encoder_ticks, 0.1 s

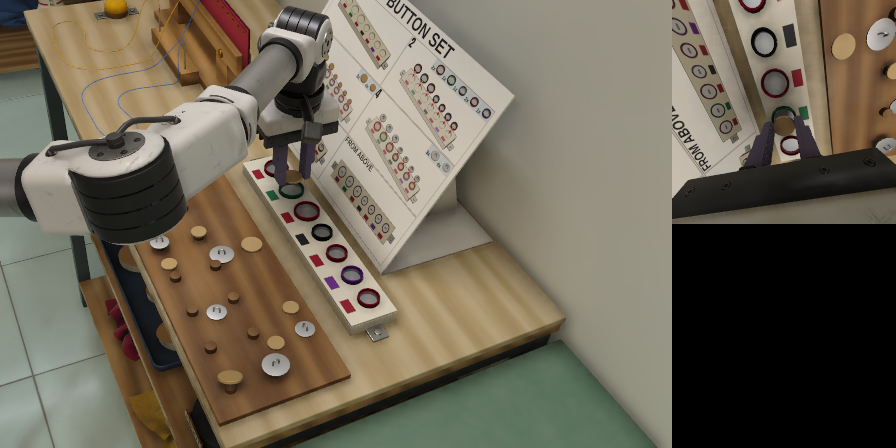R joints 20 105 -93 90 -75 87 -47, 737 240 56, 1 1 -100, -89 -45 -1, 29. Torso joints 551. Camera 716 -663 774, 8 74 -67, 100 -2 10
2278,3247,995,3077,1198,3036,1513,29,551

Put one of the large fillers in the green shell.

2278,3245,992,3078,1195,3033,1513,24,551
